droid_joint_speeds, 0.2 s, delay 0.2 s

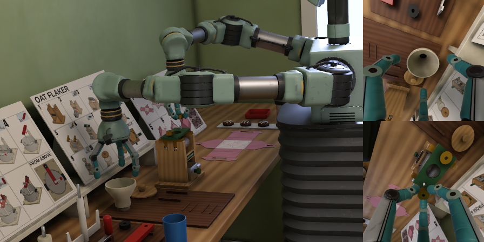R joints 109 9 -99 77 -105 107 -143, 533 1 215, 0 0 -100, 100 -8 0, 20, tips 0 -17 146, 15 9 146, -17 9 147. L joints 98 30 -101 52 -114 107 28, 644 305 134, 0 0 -100, 76 65 0, 106, tips 0 62 147, 53 -31 147, -52 -30 147. Torso joints 376. Base. Camera 17 1798 670, 27 -93 -25, -96 -25 -9

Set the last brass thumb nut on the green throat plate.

[-0.02, -0.04, 0.00, -0.02, -0.01, -0.02, 0.02, 0.97, 0.000, 0.000, 0.000, 0.000, 0.000, 0.000, 0.003, 0.004, -0.007, 0.00, 0.00, 0.00, 0.00, 0.00, 0.00, 0.00, 0.25, 0.000, 0.000, 0.000, 0.000, 0.000, 0.000, 0.000, 0.000, 0.000, 0.000, 0.000, 0.000, 0.00]
